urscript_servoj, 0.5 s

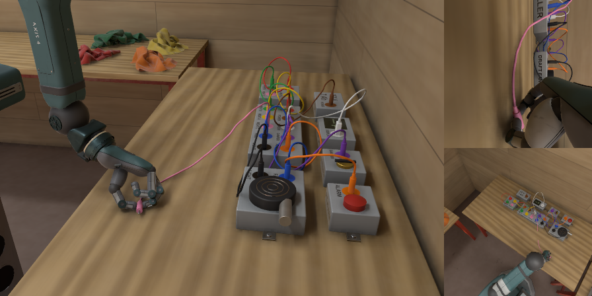R joints 100 47 131 -53 -54, -44 -485 1, -55 -35 -75, 50 -87 4, 1, tips 18 35 105, 19 58 107, 6 44 67. Torso joints 681. Base. Camera -618 -833 481, 85 27 -46, 30 -95 0
servoj([1.7459, 0.8287, 2.2808, -0.9223, -0.9359])
rq_move(253)
set_thumb([0.018, 0.035, 0.105])
set_index([0.019, 0.058, 0.107])
set_middle([0.006, 0.044, 0.067])
set_torso([0.681])
set_base([0.000, 0.000, 0.0000])

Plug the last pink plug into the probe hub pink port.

servoj([1.7395, 0.8141, 2.3013, -0.9557, -1.0395])
rq_move(255)
set_thumb([0.019, 0.042, 0.103])
set_index([0.020, 0.052, 0.104])
set_middle([0.007, 0.045, 0.063])
set_base([0.000, 0.000, 0.0004])
